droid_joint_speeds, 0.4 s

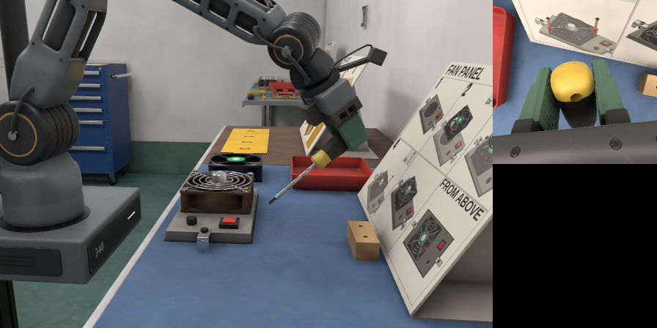R joints 5 20 98 26 33 -43, 615 1 143, 53 20 -82, 35 -94 0, 33. Torso joints 398. Base. Camera 503 -768 288, -8 97 -25, 100 9 1

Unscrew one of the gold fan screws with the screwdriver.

[-0.07, -0.13, 0.22, -0.36, -0.35, 0.72, 0.68, 0.000, 0.000, 0.000, 0.000]
